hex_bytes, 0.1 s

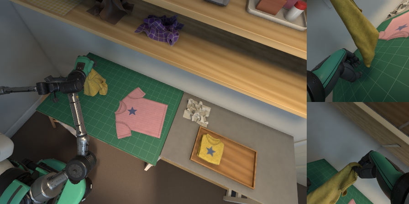R -267 627 535, 3 82 56, 5 -57 82, 0, tips 25 49 121, 15 62 126, 4 50 122, -12 52 122, -27 55 109. L -393 918 575, 34 91 25, -72 42 -55, 21, tips 10 -27 124, 21 -65 125, 4 -62 125, -13 -62 122, -28 -64 109. Base. Camera 1007, 10 87 48, 99 -12 0

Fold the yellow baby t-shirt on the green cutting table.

800800800800800800FFF800800800800800800800800800800800800800800800800800800800800800B9980183C7FB8007D37FF7FF7C88018007CB8008017C07FF800800800
